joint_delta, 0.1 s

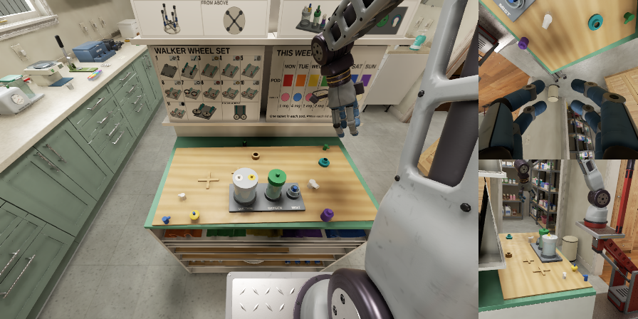R joints 5 26 103 -30 70 40, 663 -160 315, -27 -45 -85, 87 -50 -2, 38, tips 18 -27 146, 18 27 147, -18 28 147, -18 -27 146. Torso joints 546. Base. Head 0 47. Camera 206 190 657, 68 0 -73, 0 -100 0

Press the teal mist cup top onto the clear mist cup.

R561543439560434412501t500500500i500500500m500500500r500500500 B500500500
